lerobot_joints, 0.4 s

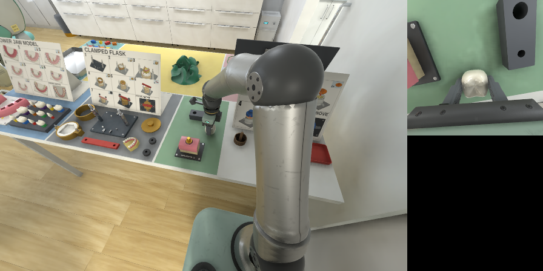R joints -27 28 2 105 -2 47 126, 477 240 29, 0 0 -100, 99 -11 0, 49. Torso joints 451. Camera 6 167 605, 59 13 -80, 22 -98 0
{"j1.pos": -27.1, "j2.pos": 27.7, "j3.pos": 2.1, "j4.pos": 105.4, "j5.pos": -1.5, "j6.pos": 47.2, "j7.pos": 126.5, "grip.pos": 44, "t1.pos": 451.5}

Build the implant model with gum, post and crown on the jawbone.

{"j1.pos": -30.9, "j2.pos": 18.7, "j3.pos": 3.2, "j4.pos": 105.2, "j5.pos": -1.9, "j6.pos": 56.4, "j7.pos": 128.8, "grip.pos": 32, "t1.pos": 451.5}
